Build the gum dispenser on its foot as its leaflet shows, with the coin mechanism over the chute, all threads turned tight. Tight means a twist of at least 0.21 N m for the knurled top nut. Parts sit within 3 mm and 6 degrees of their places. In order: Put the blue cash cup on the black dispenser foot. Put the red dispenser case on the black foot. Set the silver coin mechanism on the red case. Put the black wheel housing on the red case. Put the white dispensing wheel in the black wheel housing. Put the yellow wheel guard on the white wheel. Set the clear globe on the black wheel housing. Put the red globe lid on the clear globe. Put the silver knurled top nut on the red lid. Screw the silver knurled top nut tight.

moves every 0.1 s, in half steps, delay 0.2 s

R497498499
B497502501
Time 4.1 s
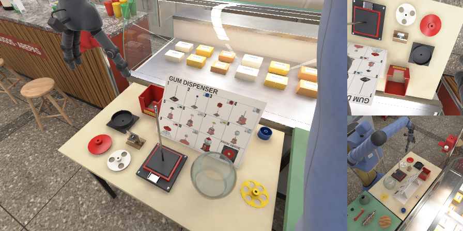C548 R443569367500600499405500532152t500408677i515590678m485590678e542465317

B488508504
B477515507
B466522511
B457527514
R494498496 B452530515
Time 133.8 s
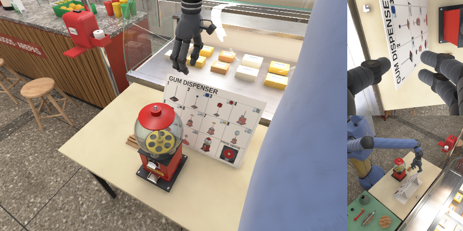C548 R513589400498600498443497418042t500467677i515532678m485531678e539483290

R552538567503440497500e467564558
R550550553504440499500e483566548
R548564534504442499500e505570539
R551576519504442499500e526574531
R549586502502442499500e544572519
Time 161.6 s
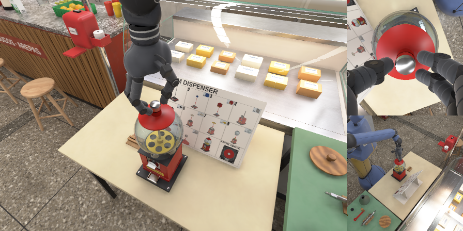C548 R486584342500600500420500440033t500471677i515527678m485527678e557468261

R495498498502402499500
R495496498500400500500
R497496499500400500500e480482490
R497498499500400500500
R497496497502400499500
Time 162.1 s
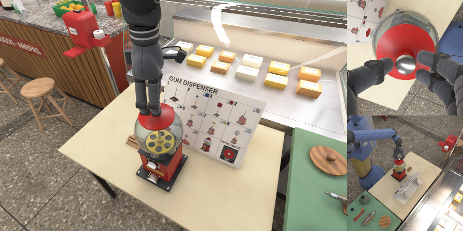C548 R486584342499600500490500400033t500471677i515527678m485527678e552463258

R497498497502400499500e477480489
R497498499500400500500
R496496499500400500500
R497498497500400500500e475480489
R499496496502400499500
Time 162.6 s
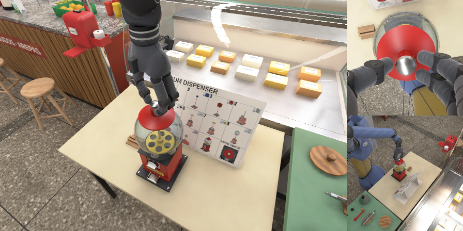C548 R486584342500600499581500441033t500471677i515527678m485527678e545456254

R497496497502400499500
R497498497500400500500e471482491
R497498499500400500500
R499498498500400500500
R499498496500406500500e508506504
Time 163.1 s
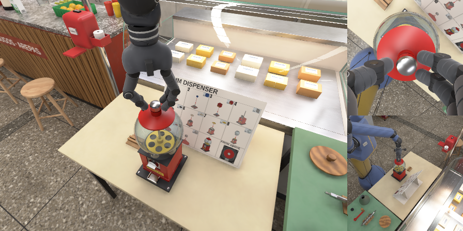C548 R485584342500600499595501530033t500471677i515527678m485527678e538450251

R499496496500414500500e522514509
R499498498500444500500
hold
hold
hold
